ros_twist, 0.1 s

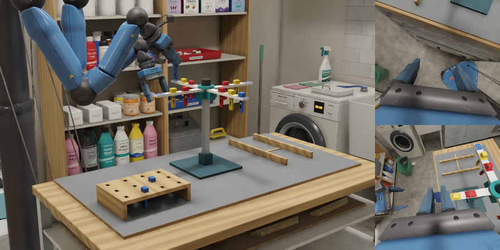R 530 11 374, 51 48 -71, 69 -73 0, 19. L 422 196 197, 36 -16 -92, -60 -80 -9, 84. Base. Camera 843 -1802 612, -14 96 -26, 99 15 0

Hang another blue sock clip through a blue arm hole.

right_twist: {linear: {x: 0.001, y: -0.001, z: -0.036}, angular: {x: 0.00, y: 0.00, z: 0.00}}
right_gripper: {position: 0.009}
left_twist: {linear: {x: 0.000, y: 0.000, z: 0.000}, angular: {x: 0.00, y: 0.00, z: 0.00}}
left_gripper: {position: 0.084}
cmd_vel: {linear: {x: 0.000, y: 0.000}, angular: {z: 0.00}}
